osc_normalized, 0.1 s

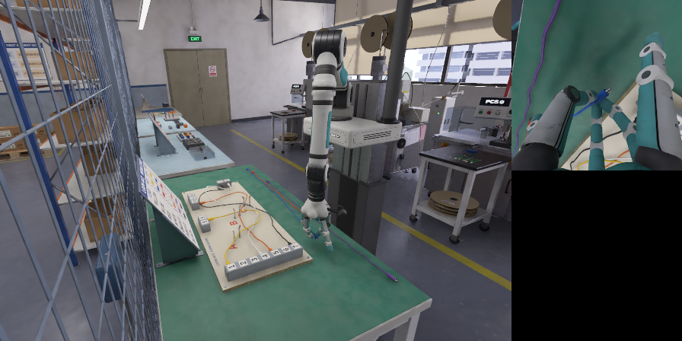R 353 280 852, 0 0 -100, 92 -39 0, 8, tips 0 -12 145, 100 -32 140, 7 10 146, -7 10 145, -99 -32 140. Base. Camera 883 987 1443, -36 -86 -36, -92 40 -4

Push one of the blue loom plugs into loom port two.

[0.000, 0.000, 0.000, 0.000, 0.000, 0.000, 1.00, 0.000, -0.001, 0.007, 0.000, 0.000, 0.000, 0.000, 0.000, 0.000, -0.007, 0.000, 0.007, 0.007, 0.002, 0.005, 0.000, 0.000, 0.000]
